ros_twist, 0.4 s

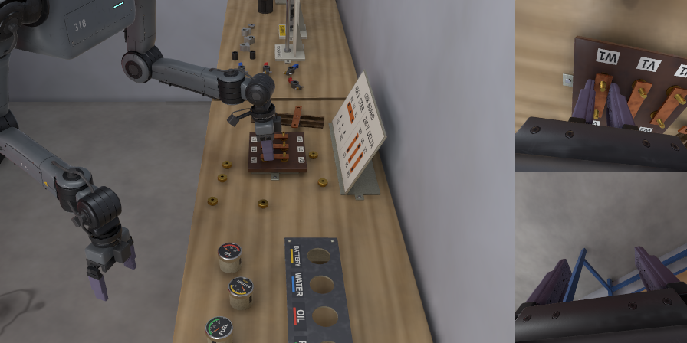R 250 -290 833, 0 0 -100, 0 100 0, 94. L 366 286 850, 10 4 -99, -41 91 0, 21. Base. Camera 927 -953 1775, -35 73 -59, 90 43 -1

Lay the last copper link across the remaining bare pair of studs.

right_twist: {linear: {x: 0.000, y: 0.000, z: 0.000}, angular: {x: 0.00, y: 0.00, z: 0.00}}
right_gripper: {position: 0.094}
left_twist: {linear: {x: 0.001, y: 0.001, z: -0.011}, angular: {x: 0.00, y: 0.00, z: 0.00}}
left_gripper: {position: 0.000}
cmd_vel: {linear: {x: 0.000, y: 0.000}, angular: {z: 0.000}}
